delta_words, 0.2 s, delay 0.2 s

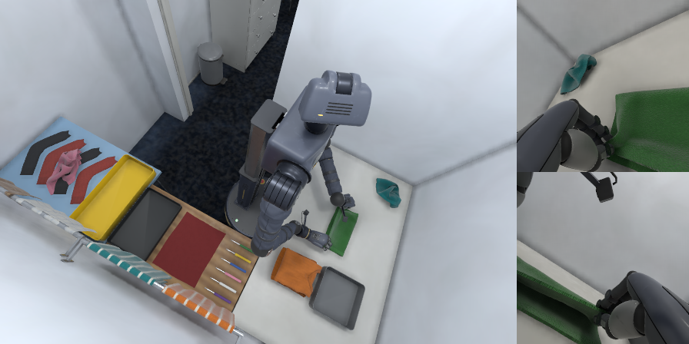R 536 1262 117, 67 69 -25, 62 -72 -32, 0, tips 15 43 124, 22 51 126, 3 49 126, -13 47 121, -28 49 109. L 651 1264 316, 7 100 1, -98 7 -18, 0, tips 16 -38 124, 22 -52 126, 4 -48 126, -13 -47 122, -28 -49 110. Base. Camera 2085, 11 92 38, 99 -12 0

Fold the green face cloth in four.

R left 1 near 1t507544472i495472485m503486492r500500500 L left 1 down 2 tipaway 0t506455472i497526486m501514491r500500500l500500500 B500500500
